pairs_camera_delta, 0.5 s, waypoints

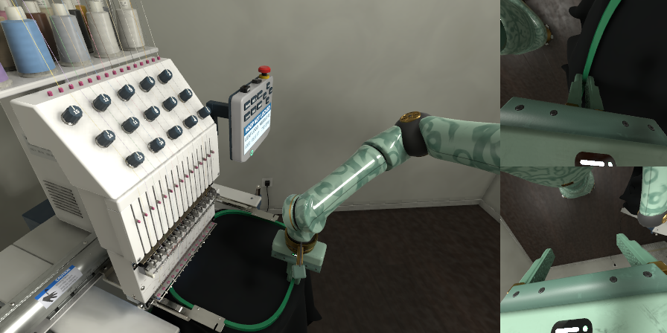R 602 -236 459, -2 83 55, -100 3 -8, 110. L 107 267 686, -1 83 55, -92 -23 32, 8. Camera 1591, 2 -83 -55

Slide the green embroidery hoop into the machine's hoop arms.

R: position x=+0 y=+0 z=+0 | L: position x=-16 y=-6 z=+5 rotation rx=+0.0 ry=-0.1 rz=+0.0 grip=-7
